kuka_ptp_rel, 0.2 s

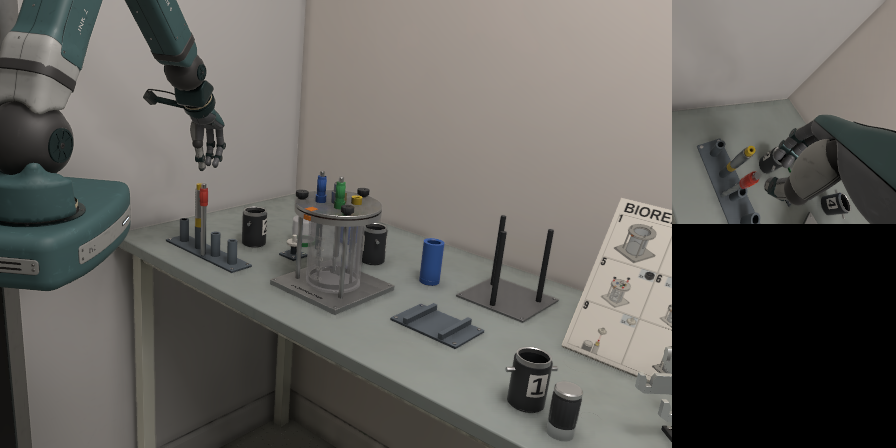R joints -74 20 119 4 0, 191 511 223, 0 1 -100, 28 96 1, 25, tips 15 27 124, 24 67 125, 6 67 126. Torso joints 663. Base. Camera 533 -933 596, -4 95 -32, 100 6 7

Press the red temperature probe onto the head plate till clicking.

PTP_REL {A1 -0.35, A2 2.50, A3 0.49, A4 -2.97, A5 -0.13}
GRIP(24.9)
